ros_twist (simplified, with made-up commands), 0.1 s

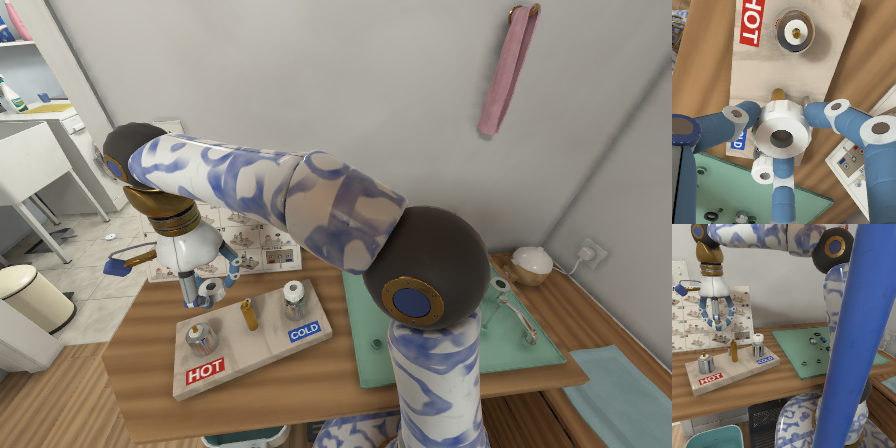R 339 321 195, 1 0 -100, 100 -3 1, 37, tips 0 -28 146, 22 12 146, -24 13 147. Base. Camera 25 139 571, 77 -11 -62, -14 -99 0

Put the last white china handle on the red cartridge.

twist: {linear: {x: -0.025, y: 0.133, z: -0.134}, angular: {x: 0.00, y: 0.00, z: 0.00}}
gripper: {position: 0.023}
thumb: {thumb_x: 0.000, thumb_y: 0.000, thumb_z: 0.000}
index: {index_x: 0.000, index_y: 0.000, index_z: 0.000}
middle: {middle_x: 0.000, middle_y: 0.000, middle_z: 0.000}
cmd_vel: {linear: {x: 0.000, y: 0.000}, angular: {z: 0.00}}
